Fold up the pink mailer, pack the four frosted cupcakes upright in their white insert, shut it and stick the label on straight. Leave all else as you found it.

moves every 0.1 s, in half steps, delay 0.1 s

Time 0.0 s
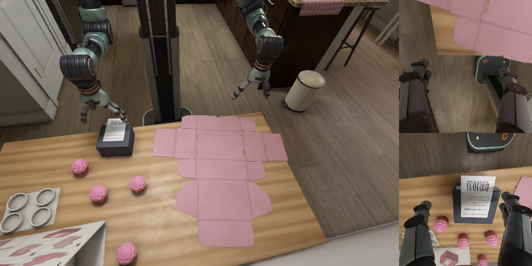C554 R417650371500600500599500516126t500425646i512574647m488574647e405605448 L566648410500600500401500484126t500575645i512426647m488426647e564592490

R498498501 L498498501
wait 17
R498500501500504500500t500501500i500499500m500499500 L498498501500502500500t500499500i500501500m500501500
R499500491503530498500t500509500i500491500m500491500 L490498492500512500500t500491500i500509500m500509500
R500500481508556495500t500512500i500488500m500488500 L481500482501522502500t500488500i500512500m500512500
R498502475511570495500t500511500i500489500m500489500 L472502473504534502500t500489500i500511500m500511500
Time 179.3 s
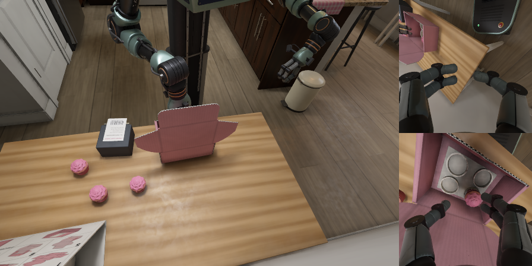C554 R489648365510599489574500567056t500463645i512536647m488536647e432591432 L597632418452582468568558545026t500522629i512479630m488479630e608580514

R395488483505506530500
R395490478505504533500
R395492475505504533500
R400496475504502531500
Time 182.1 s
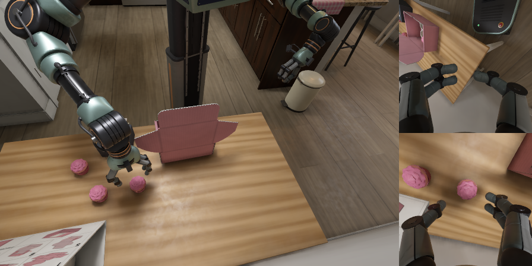C554 R453656316502600493584502554074t500454646i512545647m488545647e406568377 L597632418452582468568558545026t500522629i512479630m488479630e608580514

R501540504
R499536503
R499534503
R498534501
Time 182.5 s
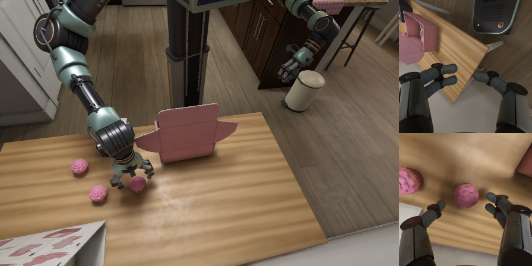C554 R453664316502600493584502554075t500453645i512546647m488546647e410575380 L597632418452582468568558545026t500522629i512479630m488479630e608580514

R500534500
R501528502
R499520503
R499510503
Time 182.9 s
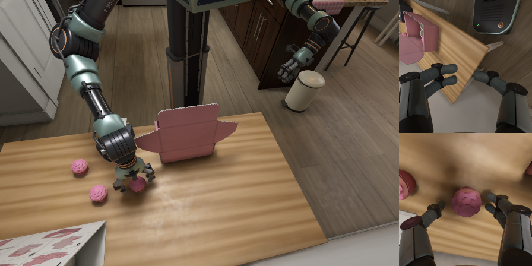C554 R453671316502600493584502554075t500453645i512546647m488546647e415581383 L597632418452582468568558545026t500522629i512479630m488479630e608580514

hold
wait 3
Rt500509500i500492500m500492500
Rt500512500i500489500m500488500
Rt500512500i500488500m500488500
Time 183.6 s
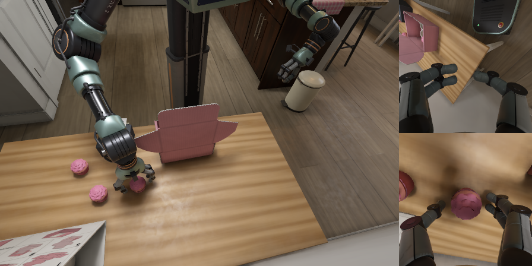C554 R453672316502600493584502554073t500455645i512545647m488545647e416583384 L597632418452582468568558545026t500522629i512479630m488479630e608580514

Rt500512500i500488500m500488500
Rt500512500i500488500m500488500
Rt500501500i500499500m500499500
Rt500505499i500497499m500496499
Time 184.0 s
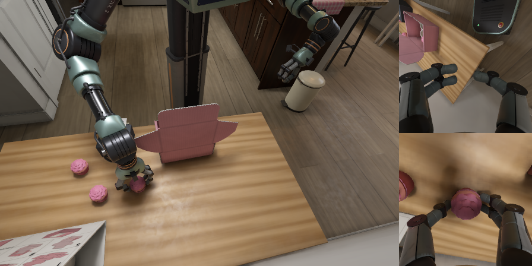C554 R453672316502600493584502554050t500466646i512533647m488534647e416582384 L597632418452582468568558545026t500522629i512479630m488479630e608580514

Rt500509497i500494498m500493498
Rt500511497i500493498m500492498
Rt500513497i500491498m500490498
hold
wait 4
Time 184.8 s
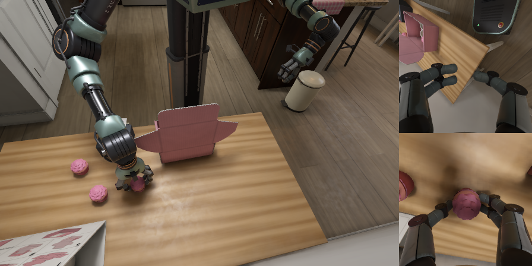C554 R453672316502600493584502554044t500470645i512531646m488531646e416583384 L597632418452582468568558545026t500522629i512479630m488479630e608580514

hold
hold
hold
Rt500510498i500491499m500491499
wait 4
R498484501
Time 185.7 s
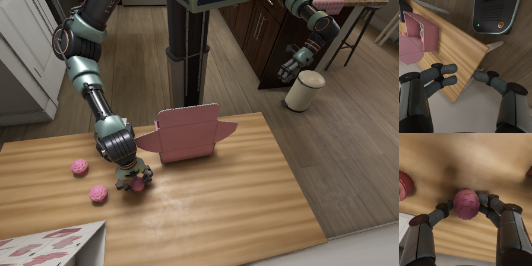C554 R453672316502600493584502554041t500471645i512529647m488529647e416583384 L597632418452582468568558545026t500522629i512479630m488479630e608580514

R498470501
R500460500
R500452500
R492442503501500504500
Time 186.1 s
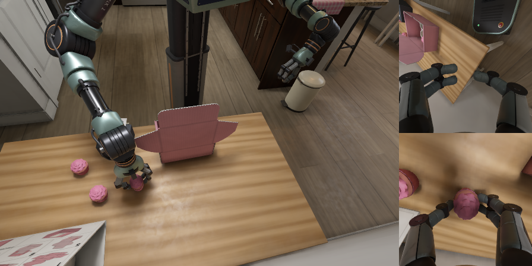C554 R453665316502600493584502554040t500471645i512529647m488528647e411576381 L597632418452582468568558545026t500522629i512479630m488479630e608580514

R479432504503502512500
R454436506505506523500
R431450512504508531500
R419472527500506533500
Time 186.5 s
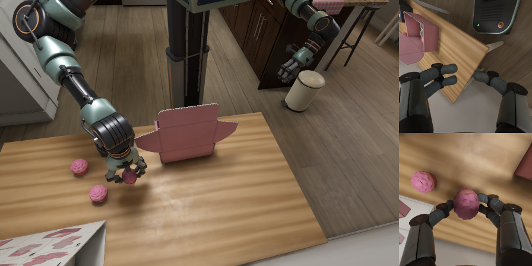C554 R446652317489599495585512552040t500471645i512528647m488528647e403561374 L597632418452582468568558545026t500522629i512479630m488479630e608580514

R420494543499504534500
R433504565493502533500
R458502582489498527500
R496488589487494516500
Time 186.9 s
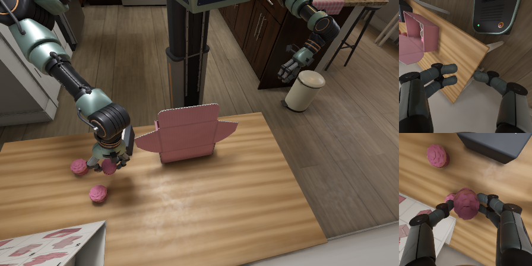C554 R431651325468595494581531549040t500471645i512528647m488528647e400553373 L597632418452582468568558545026t500522629i512479630m488479630e608580514

R530470583488492508500
R557462573493494500500t500512497i500491498m500491498
R572462558499496491500
R576468551506496484500
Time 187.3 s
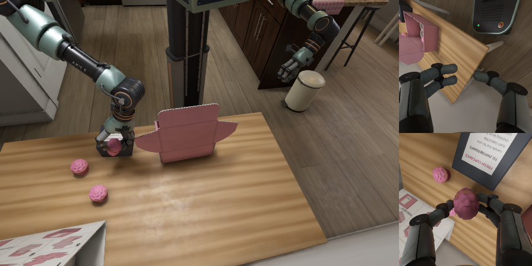C554 R438645344463591484577540550039t500472645i512528646m488528647e397550378 L597632418452582468568558545026t500522629i512479630m488479630e608580514

R578474549512496482500
R583480546516494480500
R588484543516492477500
R592492538513488477500
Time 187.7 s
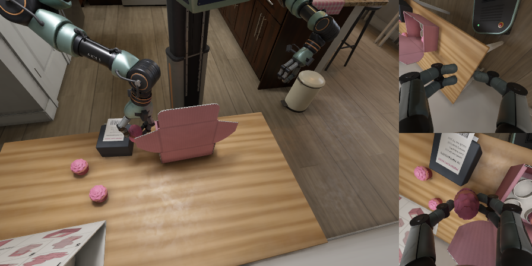C554 R453641352474596490579527555039t500472645i512528646m488528647e398559385 L597632418452582468568558545026t500522629i512479630m488479630e608580514

R591502529511484476500
R586520518505480475500
R574534504498478475500
R558538490497478481500
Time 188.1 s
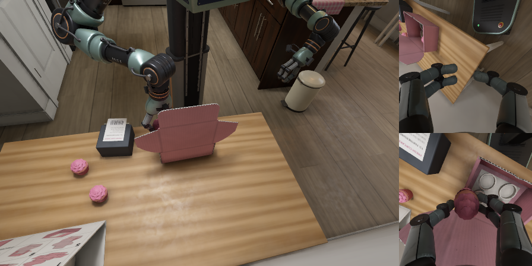C554 R473642358493600495575509566039t500472645i512528646m488528647e411582405 L597632418452582468568558545026t500522629i512479630m488479630e608580514

R541534483498482487500
R525532484500490493500
R513528491
R505518497
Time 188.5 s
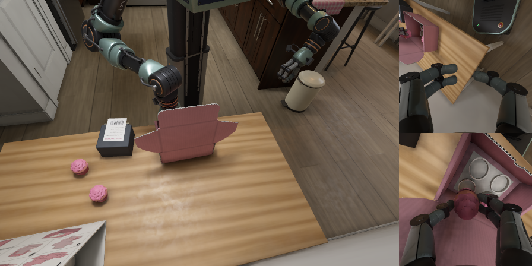C554 R483649356504600494567502574039t500472645i512528646m488528647e423591413 L597632418452582468568558545026t500522629i512479630m488479630e608580514

R500506500498500501500
hold
hold
R498512501
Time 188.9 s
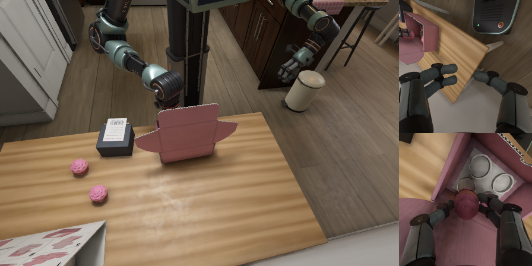C554 R484652355503600494567502575039t500472645i512528646m488528647e426593415 L597632418452582468568558545026t500522629i512479630m488479630e608580514

R500528500
R501538502
R501538502
R500536500
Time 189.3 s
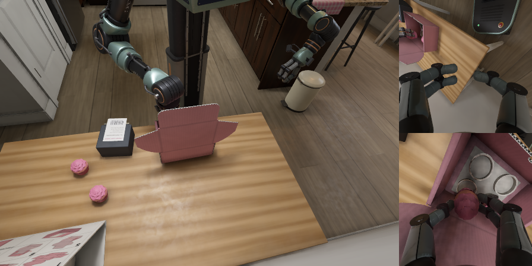C554 R484657355503600494567502575039t500472645i512528646m488528647e429594417 L597632418452582468568558545026t500522629i512479630m488479630e608580514

R500534500
R500526500
R498520501
R498518501
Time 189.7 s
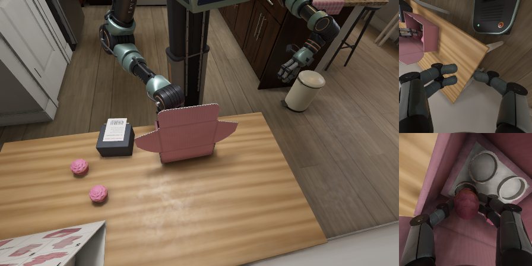C554 R485665355503600494567502575039t500472645i512528646m488528647e432596419 L597632418452582468568558545026t500522629i512479630m488479630e608580514

R498518501
R498516501
R498514501
R500508500
